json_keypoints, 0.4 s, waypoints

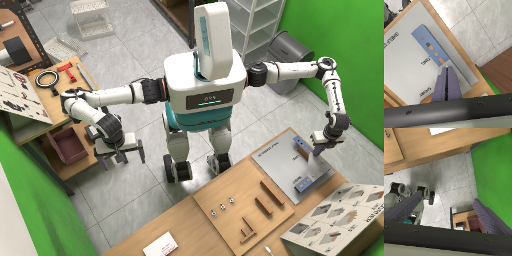R 349 -381 296, 0 0 -100, 0 -100 0, 128. L 375 468 86, 0 0 -100, 11 99 0, 3. Base. Camera 880 -246 1312, -52 12 -84, 22 98 1
{"right": {"points": [349.2, -380.7, 416.0, 349.3, -306.6, 296.0, 349.2, -454.6, 295.9]}, "left": {"points": [374.7, 467.7, 205.8, 375.9, 479.2, 85.9, 373.5, 456.8, 85.8]}, "base": [0.0, 0.0, 0.000]}

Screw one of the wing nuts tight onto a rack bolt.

{"right": {"points": [349.5, -380.4, 416.0, 349.5, -306.4, 296.1, 349.5, -454.4, 296.0]}, "left": {"points": [374.7, 467.6, 203.9, 377.7, 491.1, 84.0, 371.7, 444.9, 83.8]}}
